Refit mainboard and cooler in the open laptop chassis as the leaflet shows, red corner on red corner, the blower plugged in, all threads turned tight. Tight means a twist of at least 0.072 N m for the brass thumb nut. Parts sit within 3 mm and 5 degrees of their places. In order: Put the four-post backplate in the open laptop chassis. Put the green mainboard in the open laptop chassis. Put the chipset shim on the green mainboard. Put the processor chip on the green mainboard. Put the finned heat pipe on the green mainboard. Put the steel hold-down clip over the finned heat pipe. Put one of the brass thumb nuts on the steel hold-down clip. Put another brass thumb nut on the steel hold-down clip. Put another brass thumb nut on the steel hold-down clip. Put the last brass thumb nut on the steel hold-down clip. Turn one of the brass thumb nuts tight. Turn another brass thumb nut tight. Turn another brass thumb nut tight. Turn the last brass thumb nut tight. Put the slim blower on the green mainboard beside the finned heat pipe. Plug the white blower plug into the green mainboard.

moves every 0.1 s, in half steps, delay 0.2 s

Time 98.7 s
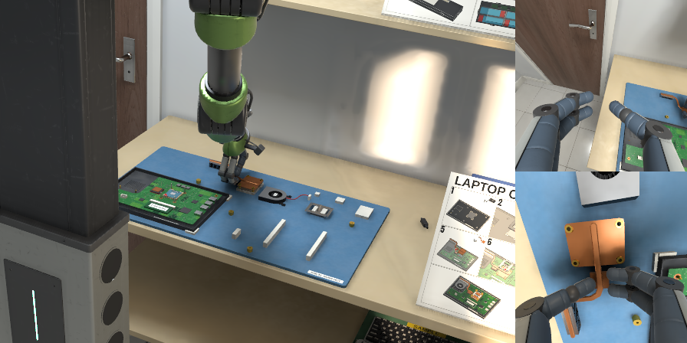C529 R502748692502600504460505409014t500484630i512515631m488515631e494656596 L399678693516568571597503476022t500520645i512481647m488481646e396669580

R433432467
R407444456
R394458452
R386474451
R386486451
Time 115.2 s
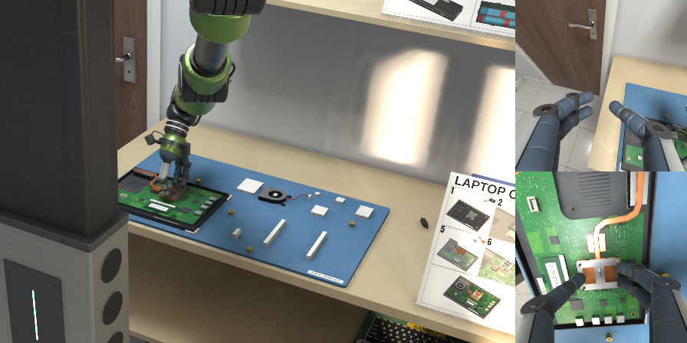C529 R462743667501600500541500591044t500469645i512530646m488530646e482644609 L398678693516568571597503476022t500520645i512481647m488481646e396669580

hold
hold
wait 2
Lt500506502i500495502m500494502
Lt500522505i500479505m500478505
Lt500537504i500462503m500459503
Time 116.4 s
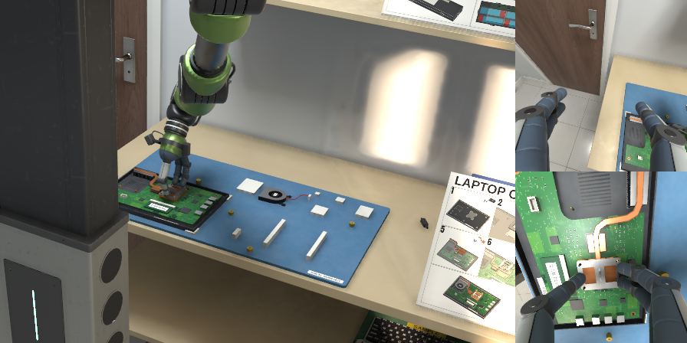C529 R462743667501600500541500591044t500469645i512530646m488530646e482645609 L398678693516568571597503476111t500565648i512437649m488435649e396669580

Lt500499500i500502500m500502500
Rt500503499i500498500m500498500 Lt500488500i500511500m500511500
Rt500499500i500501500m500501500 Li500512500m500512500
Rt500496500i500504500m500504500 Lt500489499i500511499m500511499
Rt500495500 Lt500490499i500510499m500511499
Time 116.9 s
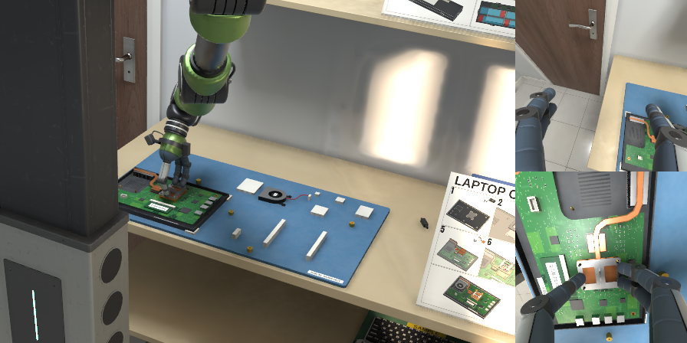C529 R462743667501600500541500591044t500470645i512530646m488530646e482645609 L398678693516568571597503476123t500571646i512430647m488431647e396669580

Rt500494500i500505500m500504500 Lt500489500i500511500m500512500
Ri500502500m500502500 Lt500488500i500512500m500513500
Lt500487499i500513498m500513496
Rt500500501 Lt500488495i500512494m500512492
Rt500501500 Lt500488489i500513488m500513485
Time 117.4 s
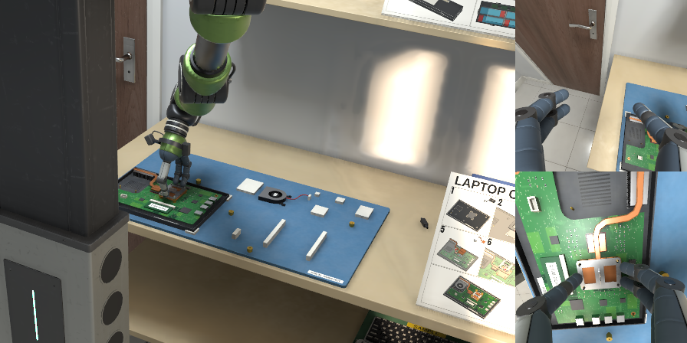C529 R462743667501600500541500591053t500464645i512535646m488534646e482645609 L398678693516568571597503476087t500553645i512448647m488450646e396669580

Lt500487485i500513486m500512487
Lt500489489i500511490m500511492
Lt500489494i500510495m500511498
Lt500490498i500509499m500512500
Lt500488499i500512499m500511500
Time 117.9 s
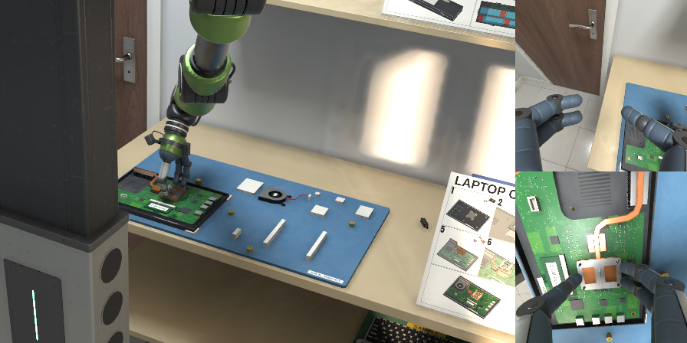C529 R462743667501600500541500591053t500464645i512535646m488534646e482645609 L398678693516568571597503476046t500533632i512469632m488470631e396669580

Lt500497499i500502499m500501499
Lt500498500i500502500m500502500
Lt500499500i500501500m500501500
Lt500496499i500503499m500504499
Lt500495500i500505500m500503500
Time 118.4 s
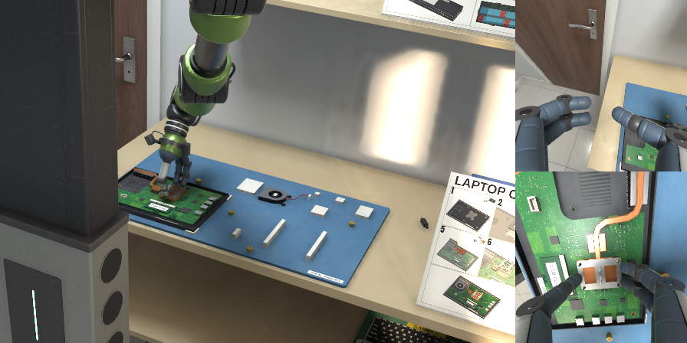C529 R462743667501600500541500591053t500464645i512535646m488534646e482645609 L398678693516568571597503476026t500523629i512479630m488480631e396669580

Lt500498499i500501499m500502499
Lt500499500i500501500m500501500
Lt500499500i500501500m500501500
hold
L503498496t500499500
L521506496495502503500
L547518496488504504500i500501500
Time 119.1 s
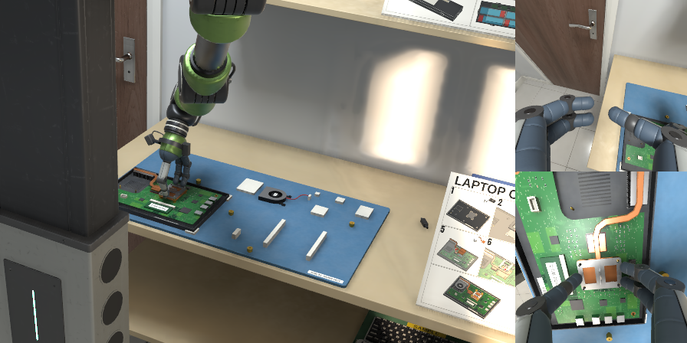C529 R462743667501600500541500591053t500464645i512535646m488534646e482645609 L398678693516568571597503476017t500518629i512483630m488484630e396669580

L583534495483506507500
R503496496 L612550494481508507500
R504480495503502501500 L628562490488512506500
R510458493507504501500 L631568488495514503500
R521444489517510502500 L615566487499512498500
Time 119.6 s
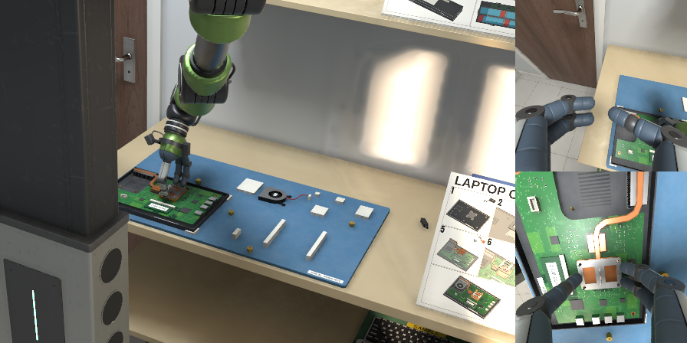C529 R462742667501600500541500591053t500464645i512535646m488534646e482645609 L412685693515576564596504473016t500517629i512484630m488484630e394669580

R533442481527516504500 L593558488500510496500
R543444475536522504500 L571550490500508496500
R547446473538524503500 L563546492500508496500
R559438471545530504500 L570554495498510496500
R576424465551540503500 L588574495495512494500
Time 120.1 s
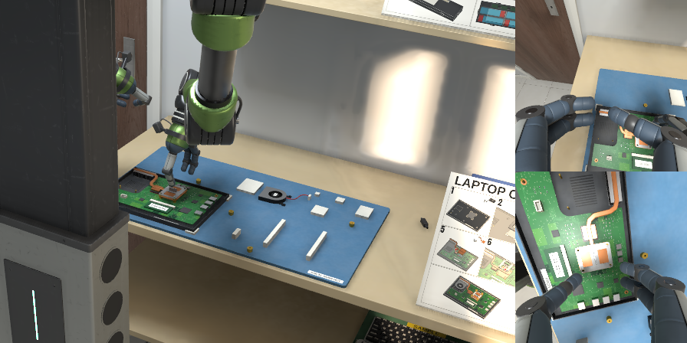C529 R468732665500599516550486586053t500464645i512535646m488534646e487659590 L434698691520576561594503465016t500517629i512484630m488484630e391669579

R595408457554550504500 L601592495487514496500
R607398453549556504500 L608604491478514500500
R613398452541558506500 L609608493467514506500
R614400454532560506500 L607612494456514511500
R612408455523560509500 L601612499447512519500
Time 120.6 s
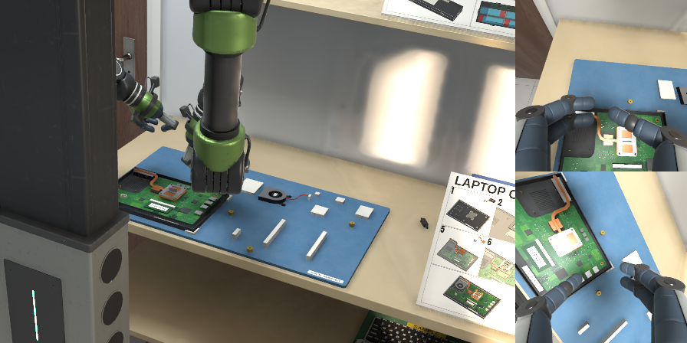C529 R485714658508588547573463557053t500464645i512535646m488534646e493669559 L453715690526581552590498457016t500517629i512484630m488484630e391670586

R608416460516556510500 L593604501440510527500
R608424460511554512500 L584594501437510531500
R613426457508556516500 L570578500441508530500
R622428452511560521500 L552558496453506527500
R629432449517560525500 L529534494471504517500
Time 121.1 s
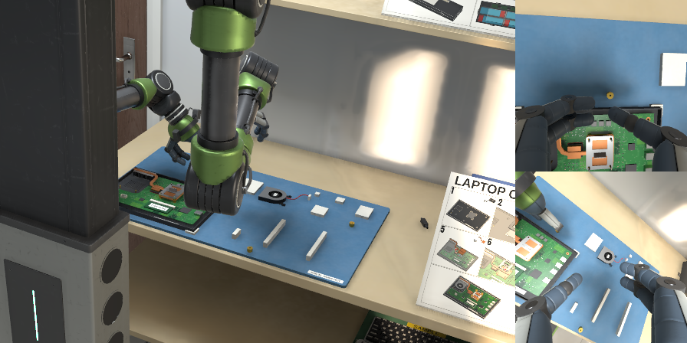C529 R509696649523581553591463517053t500464645i512535646m488534646e493670543 L473739689514598514587495452016t500517629i512484630m488484630e406666613

R631438448529560525500
R630444446540558524500
R623452447546554523500
R605462454543544518500
R579474466534534514500
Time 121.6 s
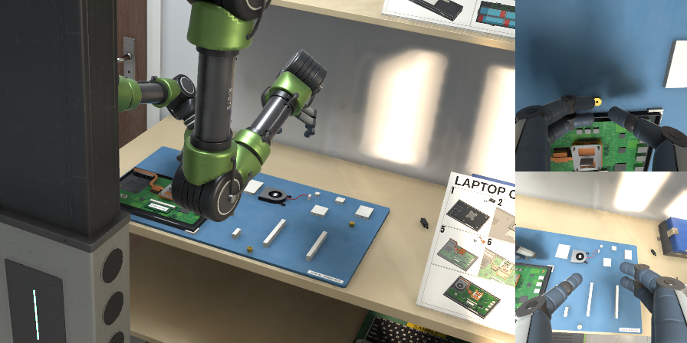C529 R536682639531577556594483471053t500464645i512535646m488534646e489670539 L479745688504600497587495451016t500517629i512484630m488484630e418658630

R546484480
R520492492508510503500
hold
R499498498 L499498498
hold
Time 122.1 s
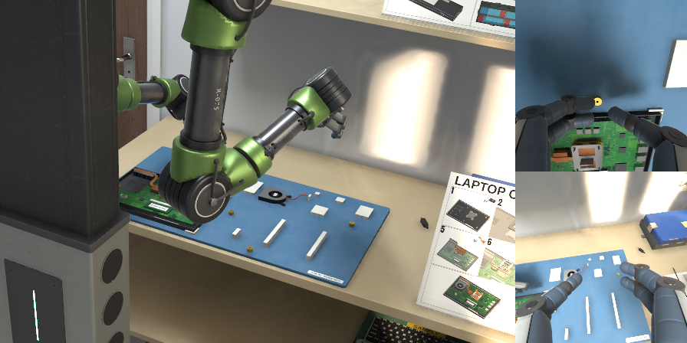C529 R549678634536569563588498452053t500464645i512535646m488534646e484669537 L479745688504600497587495451016t500517629i512484630m488484630e418657630

hold
L497508499
L496522502
L496532502
L498532501
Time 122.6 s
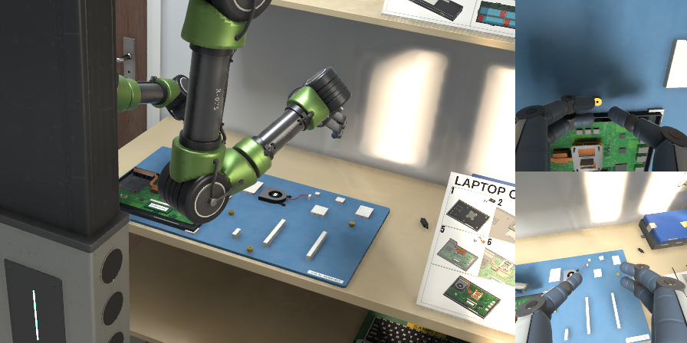C529 R549678634536569563588497452053t500464645i512535646m488534646e484669537 L478745688504600497587495451016t500517629i512484630m488484630e418657631

L497524499
hold
L499504498
hold
hold
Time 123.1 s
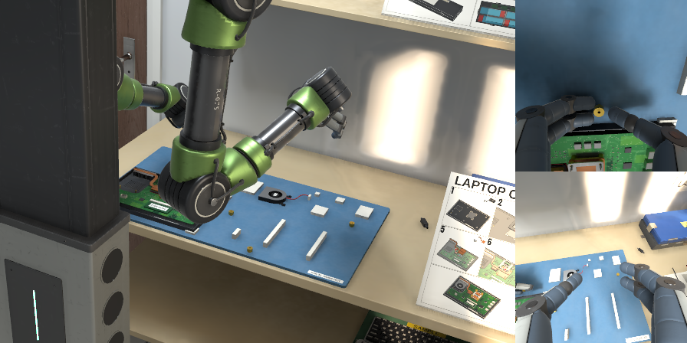C529 R550678634536569563588497452053t500464645i512535646m488534646e484669537 L478751689504600497587495451016t500517629i512484630m488484630e420655634

hold
Lt500496500i500504500m500505500
hold
Lt500496500i500504500
Lt500496500i500504500m500505500
Lt500496500i500504500m500505500
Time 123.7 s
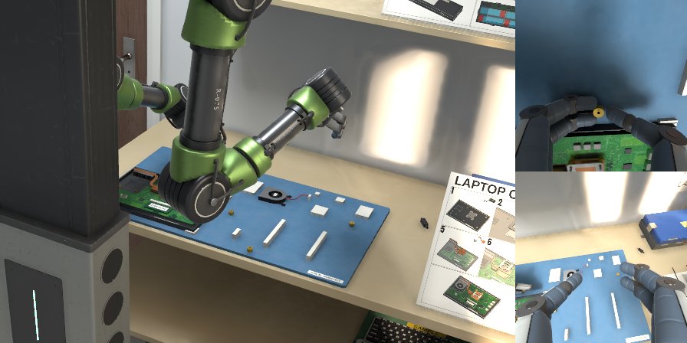C529 R549678634536569563588497452053t500464645i512535646m488534646e484669537 L478751689504600497587495451009t500514629i512487630m488488630e420654635

L496498497499500498500t500496500i500504500m500505500
Lt500501500i500505500m500499500
Lt500499499i500500499m500501499
Lt500496498i500501499m500503498
Lt500496498i500499499m500503498
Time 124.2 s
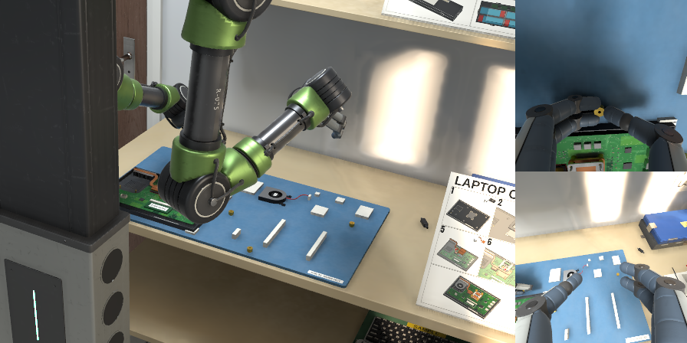C529 R549678634536569563588497452053t500464645i512535646m488534646e484669537 L478751689505600497587494451004t500512630i512491631m488491631e420655635

L499494498i500501500
L498476496502500499500i500502499
L492456493504500498500m500502499
L472442476508502494500
L451436458513504491500
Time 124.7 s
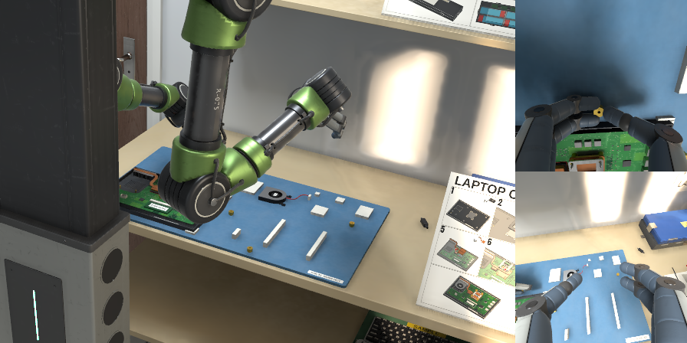C529 R550678634536569563588497452053t500464645i512535646m488534646e484669537 L478749689505600497587494451003t500511629i512490630m488492630e420655634

L430454439510506493500m500503499
L418478430502506499500t500497498
L425504438494506505500
L442518454489506508500i500503498
L467518472490504507500
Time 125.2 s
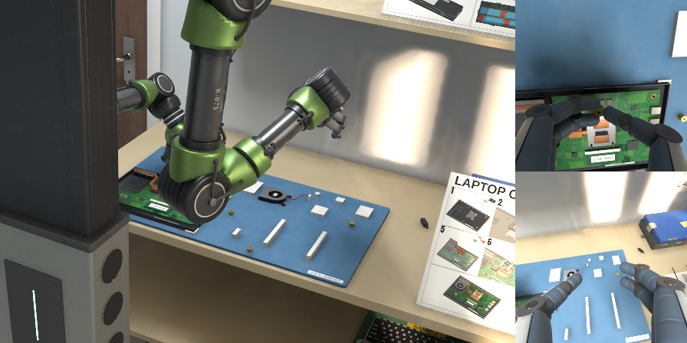C529 R549678634537569563588497452053t500464645i512535646m488534646e484669537 L466740679509600502585494448003t500511629i512490630m488492631e407666615

hold
L495502494497500504500
hold
hold
hold
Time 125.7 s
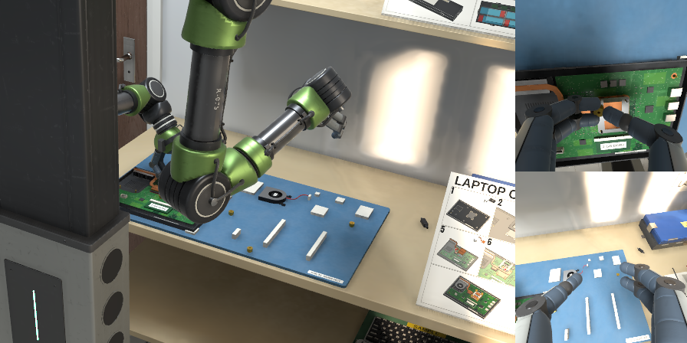C529 R550678634536569563588497452053t500464645i512535646m488534646e484669537 L461743674505600497584495446002t500511629i512491630m488491631e404667611

L500500500
L503504501
L504506503
L503508501
L500510500
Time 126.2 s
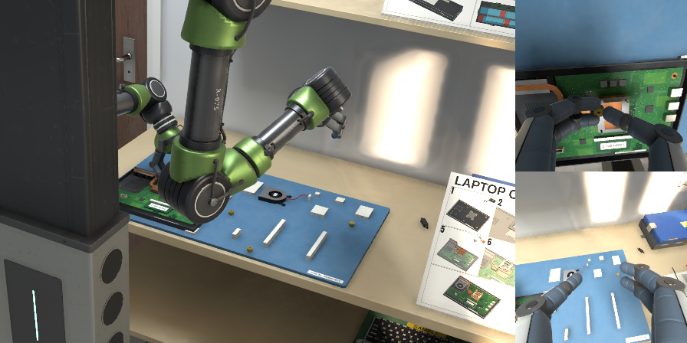C529 R549678634537569563588497452053t500464645i512535646m488534646e484669537 L461743674504600497584495446002t500511629i512491630m488491631e404667612

L499510498
L499510498
L499510498t500497499i500502500m500504498
L499510498
hold
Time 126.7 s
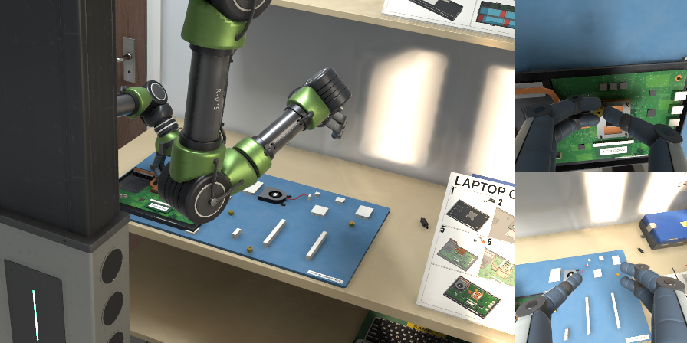C529 R549678634537569563588497452053t500464645i512535646m488534646e484669537 L461745675504600497584495446002t500511629i512491629m488492631e405667612

L499498498
hold
hold
hold
hold
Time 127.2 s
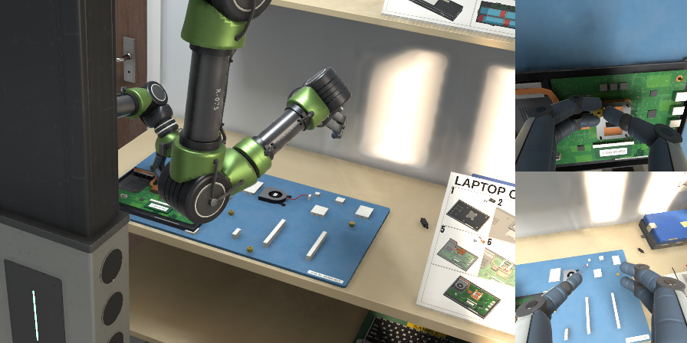C529 R549678634536569563588497452053t500464645i512535646m488534646e484669537 L461746674504600497584495446001t500511629i512492630m488492630e405667613

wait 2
Rt500493502i500507502m500507502
Rt500481503i500519503m500519503
Rt500471502i500532501m500532501
Rt500468498i500532498m500532498
Ri500522497m500522497
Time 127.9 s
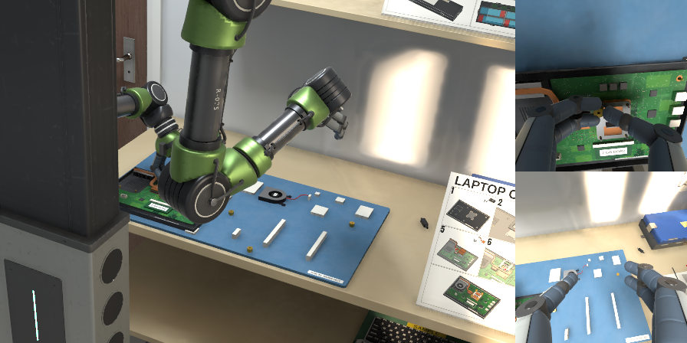C529 R549678634537569563588497452076t500453648i512546649m488546649e484669537 L461746674504600497584495446001t500511629i512492630m488492630e405667613

Ri500511498m500511498
Rt500495499
hold
R493502499499502503500t500505500i500495500m500495500 Lt500498499m500502499
R474518507496508513500t500512500i500488500m500488500 L497500499t500499500i500501500m500501500
R452540516489518526500t500512500i500489500 Lt500501500i500499500m500499500
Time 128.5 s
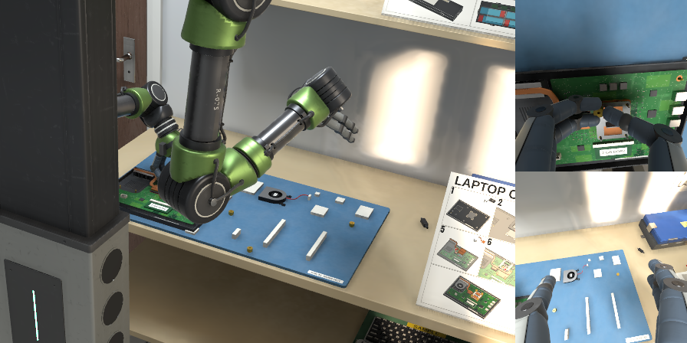C529 R549678634536569563588497452126t500425645i512574647m488574647e484669537 L461746674504600497584495446001t500511629i512492630m488492630e405667613

R422568527483528541500t500511499i500490499m500490499 Lt500503500i500497500m500498500
R403590535478538550500t500511500i500489500m500490500 Lt500504500i500496500m500496500
R393608538477542550500t500511500i500489500m500489500 Li500496500
R393618538480544549500t500512500i500488500m500488500 Li500497500m500497500
R398626533490542541500t500511498i500489499m500489500 Li500497500m500497500
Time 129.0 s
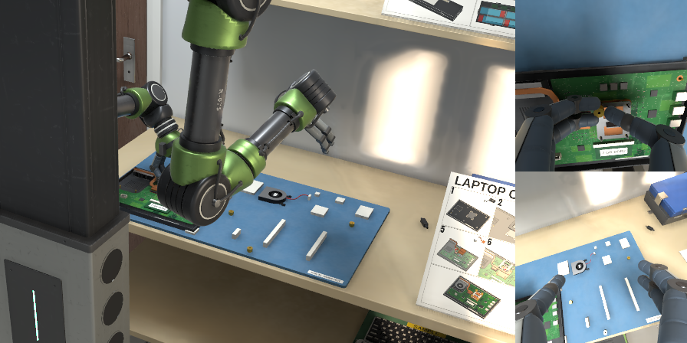C529 R539688638530580552579510439100t500441645i512558647m488559647e484669534 L461746675504600497584495446006t500513629i512490630m488490630e405667613

R403632530496540536500t500511494i500489495m500489495 L499492498
R410638527495538534500t500512488i500488489m500488490 L496468500502500499500
R415640526489538535500t500513486i500487485m500487485 L483440502506498499500
R420640528473538534500t500512489i500489488m500489488 L455410510516494496500
R424634528461536534500t500511494i500490494m500490493 L430390516527490495500
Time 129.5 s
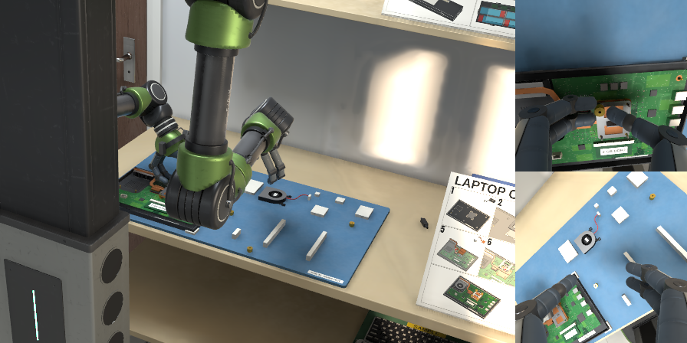C529 R517715645516592536552523418064t500459640i512540642m488540643e488668529 L461744675504600497584495446012t500515629i512486630m488486630e404667612

R438612523456530528500t500510498i500490498m500490497 L409378520533486494500
R453584518461522520500t500513499i500488499m500488499 L398374521537484492500
R472546510475514513500t500501499i500499499m500499499 L392374522538484491500
Rt500503498i500498499m500497499 L390378523538484491500
R496504497t500504500i500495500m500495500 L387380525540484490500
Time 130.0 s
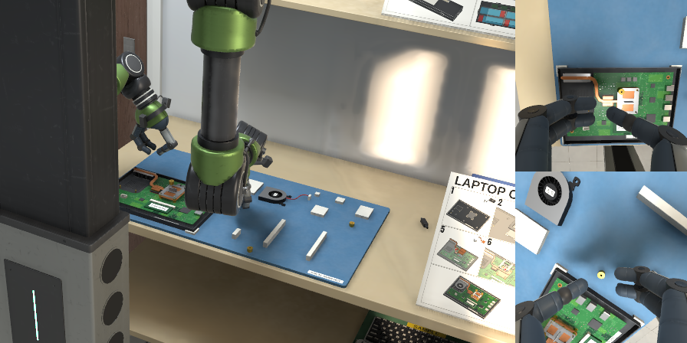C529 R503742650501599510526509404029t500477629i512523631m488523631e493670544 L447722679508598515588500452012t500515629i512486630m488486630e396670598

Rt500504501i500496501m500496501 L385384526542482489500
Rt500503502i500496501m500496501 L380390529544482489500
Rt500501500i500499500m500499500 L378396530544482486500
Rt500503498i500497499m500497499 L373404530544482486500
Rt500502499i500499499m500499499 L378414530544484484500
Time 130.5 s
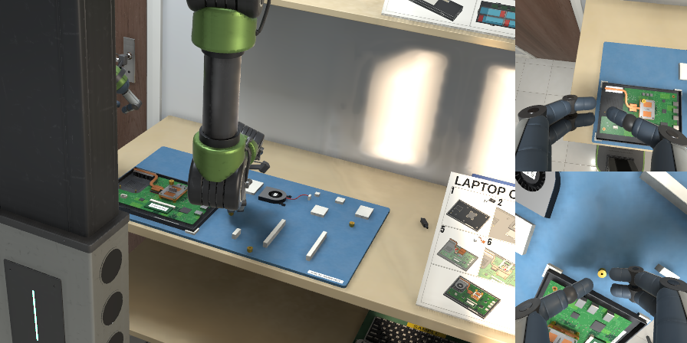C529 R501744651499600505523505403020t500482629i512518631m488518631e494670548 L424697685513589544593505464012t500515629i512486630m488486631e392670584

Rt500503499i500498499m500497499 L396428525538486487500
Ri500498499 L419448517530490489500
Rt500499501i500500501m500500501 L453468509
Ri500500501
hold
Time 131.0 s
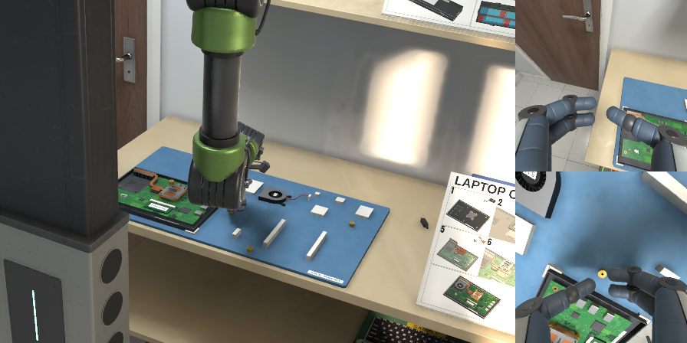C529 R501744651499600505523505403014t500485628i512516630m488516630e494670548 L400680692516571569597502475012t500515629i512486630m488486631e396669580

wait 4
R499500498
hold
hold
R501500497
hold
hold
R499502498
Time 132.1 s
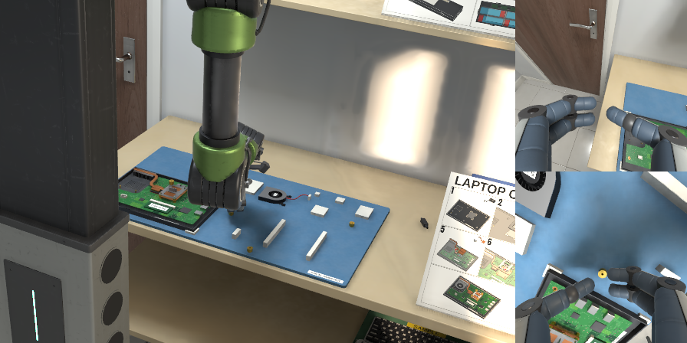C529 R501745651499600505523505403016t500483629i512516631m488516631e494670548 L398678693516568571597502476012t500515629i512486630m488486631e396669580

R497514499
R496528502
R496536502499500498500
R498534501
R499524498
hold
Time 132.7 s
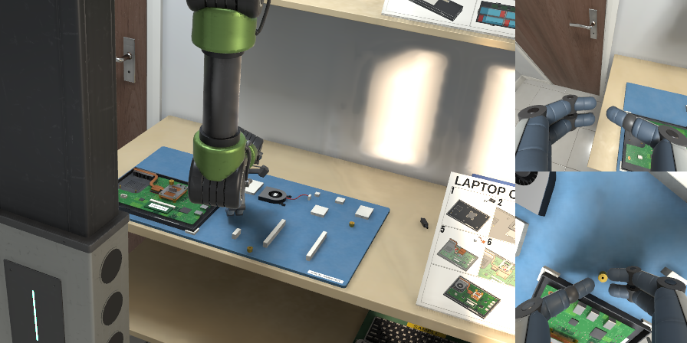C529 R501748651499600505523505403016t500483629i512516631m488516631e494670549 L398678693516568571597502476012t500515629i512486630m488486631e396669580

hold
hold
Rt500504500i500496500m500496500
Rt500505500i500495500m500495500
Ri500495500m500495500
Rt500505500i500495500m500495500
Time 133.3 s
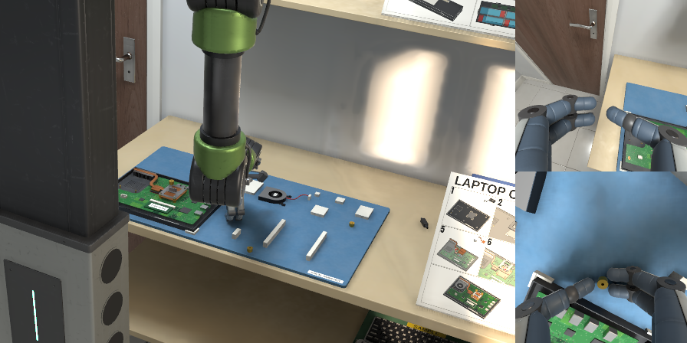C529 R501751651499600504523505403015t500484629i512515631m488516631e494670550 L398678693516568571597502476012t500515629i512486630m488486631e396669580

Rt500505500i500495500m500495500
Rt500500501i500495500m500495500
Rt500501499i500499499m500499499
Rt500503498i500498498m500498498
R499496498t500504497
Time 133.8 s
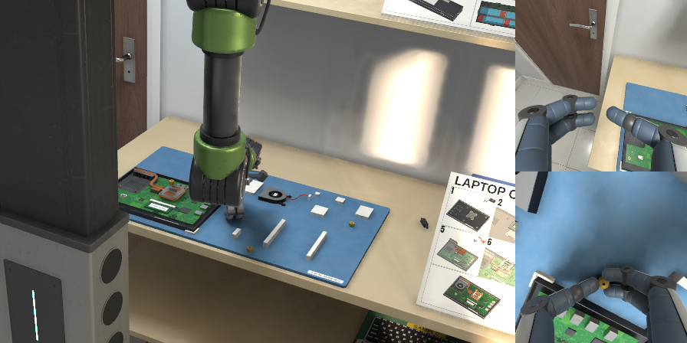C529 R501751651499600505523505403003t500489630i512509631m488509631e494670550 L398678693516568571597502476012t500515629i512486630m488486631e396669580

R496478500503498501500t500505497i500497498m500497498
R489454506504496500500t500504498
R465436518512486501500
R437430535518476500500
R411446553518466500500
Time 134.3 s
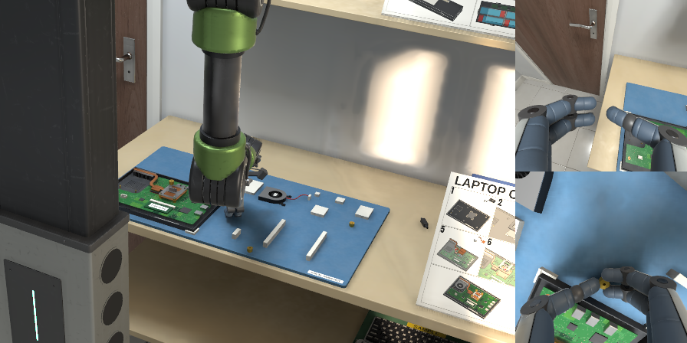C529 R500749652499600506524506403002t500490628i512509631m488509630e494670549 L398678693516568571597502476012t500515629i512486630m488486631e396669580

R394466564513460500500
R388492570500458500500
R393510567490460498500
R414520556483468498500
R437522540483476498500
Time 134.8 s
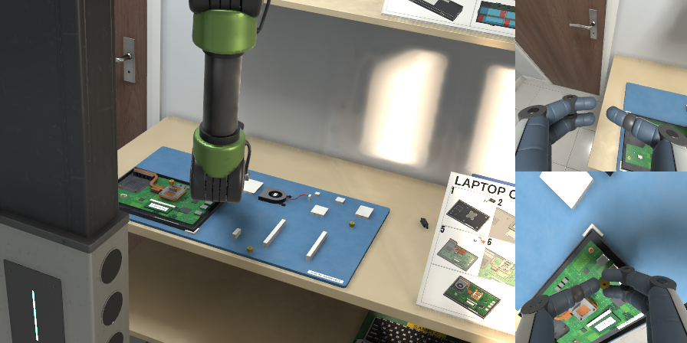C529 R483739663497599514545514412002t500490629i512509631m488509630e494669555 L398678693516568571597502476012t500515629i512486630m488486631e396669580

R465514518488486499500
R485506506 L500498496
hold
hold
hold
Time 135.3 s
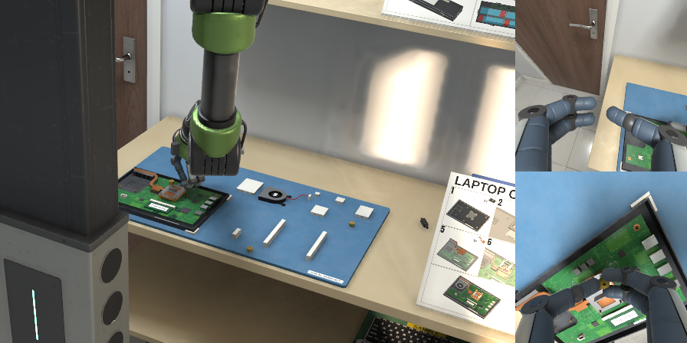C529 R470743671497600504559504420002t500490629i512509631m488509630e491666571 L398678693516569571597502476012t500515629i512486630m488486631e396669580

hold
hold
R496502502
R493502504
R493502504
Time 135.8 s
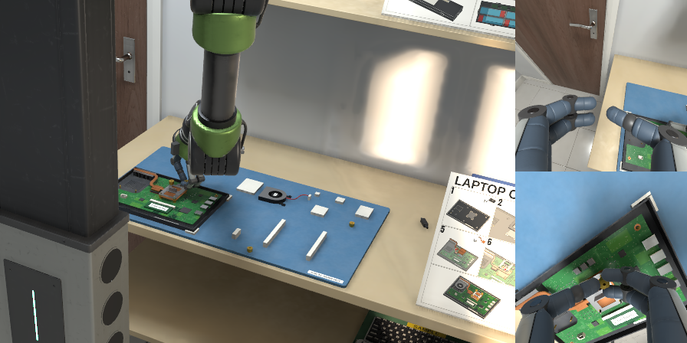C529 R470743671497600504560505420002t500490629i512509631m488509630e491666572 L398678693516568571597502476012t500515629i512486630m488486631e396669580

hold
hold
Ri500496497m500498499
hold
hold
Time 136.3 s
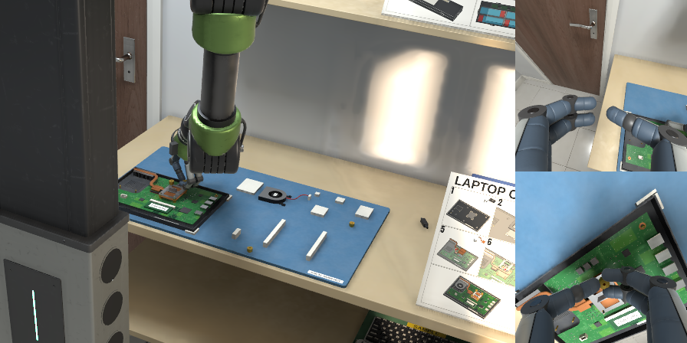C529 R469743672497600504559505420002t500490629i512509631m488509630e491666573 L398678693516568571597502476012t500515629i512486630m488486631e396669580

R501500497
R500504496
R500508496
R501510497
R501510497
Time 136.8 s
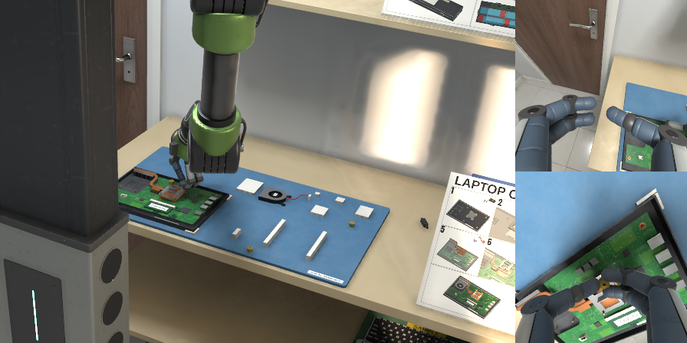C529 R469744672497600504560505420001t500490629i512509630m488509630e491666573 L398678693516568571597502476012t500515629i512486630m488486631e396669580

R502510499
R501508497
R501498497
hold
hold
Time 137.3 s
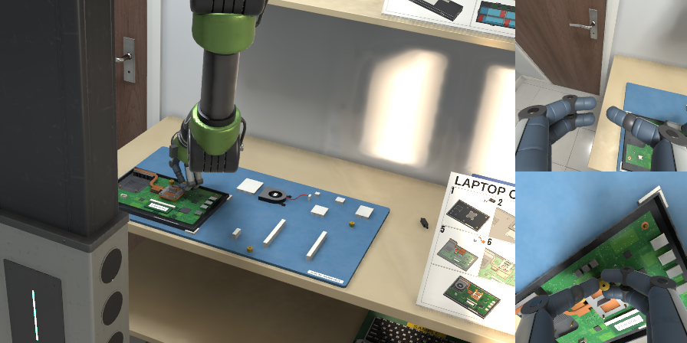C529 R469745672497600504559505420001t500490629i512509629m488508629e491666573 L398678693516568571597502476012t500515629i512486630m488486631e396669580

hold
hold
hold
hold
R501502497
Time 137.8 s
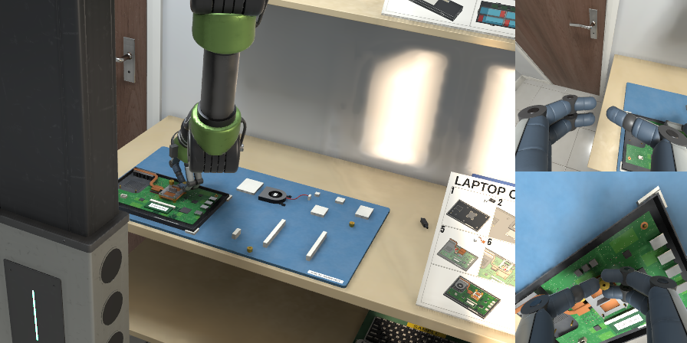C529 R469745672497600504559505420001t500490629i512509629m488508630e491666573 L398678693516568571597502476012t500515629i512486630m488486631e396669580

R501504497
R501506497t500502499i500498500m500500501
R501506497
Rt500503499
Ri500497499m500499500
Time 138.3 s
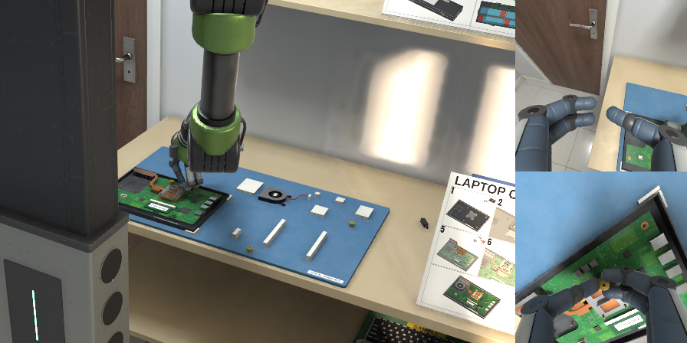C529 R469745672497600504559505420001t500490629i512509629m488508629e491666573 L398678693516568571597502476012t500515629i512486630m488486631e396669580

hold
Rt500503498
hold
hold
R500504496
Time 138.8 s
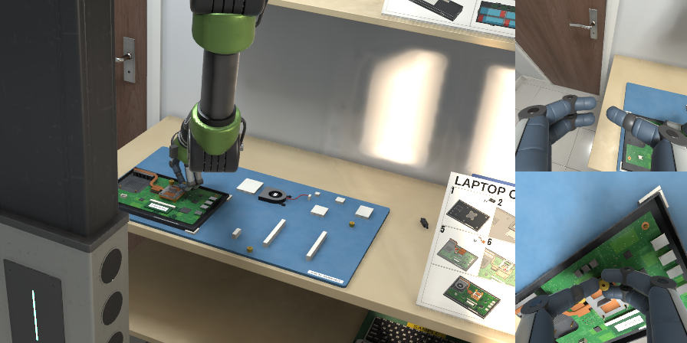C529 R469746672497600504559505420001t500490629i512509630m488508629e491666574 L398678693516568571597502476012t500515629i512486630m488486631e396669580

hold
R499504494
hold
hold
hold
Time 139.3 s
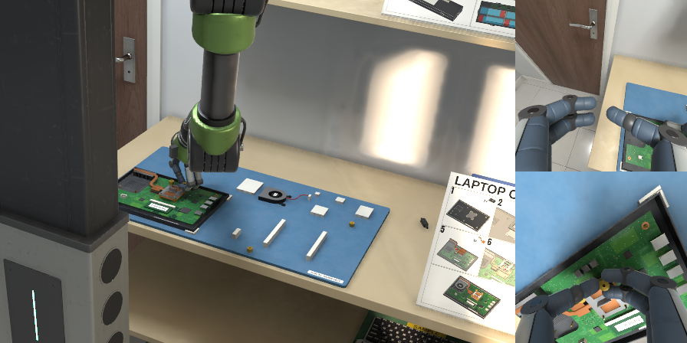C529 R469746672497600504559505420001t500490628i512509630m488508630e491666573 L398678693516568571597502476012t500515629i512486630m488486631e396669580

R500498496t500502499m500499500
Rt500502500i500498500
hold
hold
Rt500502499i500498499m500499499
hold
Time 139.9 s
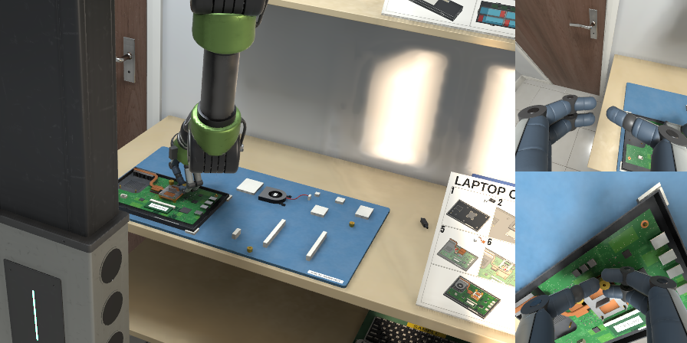C529 R469746671497600504560505420002t500490629i512509630m488509631e490666573 L398678693516568571597502476012t500515629i512486630m488486631e396669580

hold
Rt500501500i500499500
Rt500500501i500500501m500500501
Rt500498500i500502500m500502500
Rt500497500i500503500m500503500
Rt500496500i500504500m500505500
Rt500496500i500504500
Rt500496500i500504500m500504500
Rm500503500
R502488495503500501500i500501500
R506466490508500503500t500501500
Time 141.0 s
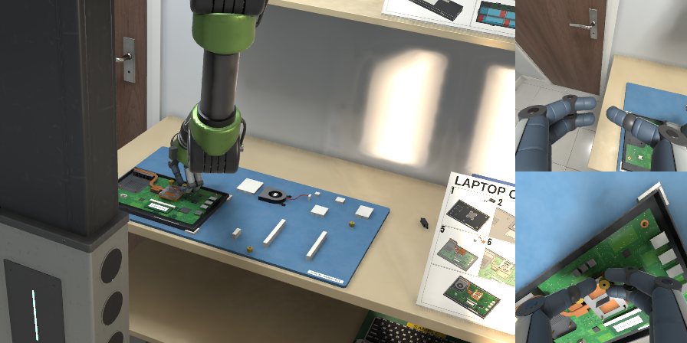C529 R469746671497600504560505420011t500485629i512514630m488513631e490666573 L398678693516568571597502476012t500515629i512486630m488486631e396669580

R519450472525498505500t500501500i500499500
R537448442551494507500
R558452411569492507500m500499500
R572458395574490504500
R578462390569492498500
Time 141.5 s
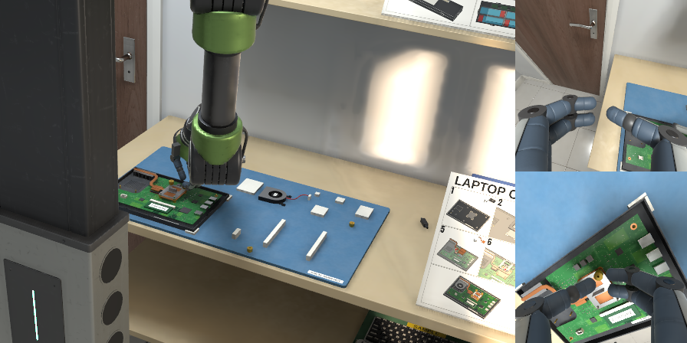C529 R471740668495599516560516422013t500485629i512515630m488515631e492669561 L398678693516569571597502476012t500515629i512486630m488486631e396669580

R583470387555492489500
R586478383541494483500
R588490382518494477500
R585504381496492475500t500499500
R584518384472492476500
